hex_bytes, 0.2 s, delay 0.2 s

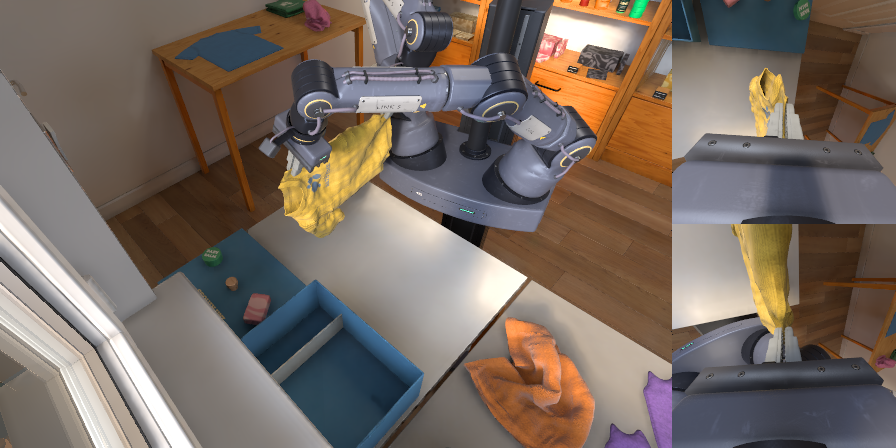R 91 508 845, -29 91 30, -63 -42 65, 3. L -115 507 647, -29 91 30, -63 -42 66, 4. Base. Camera 814, -4 72 69, 100 6 0

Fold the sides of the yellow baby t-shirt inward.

800800800800800800FE1800800800800800800FBF800800800
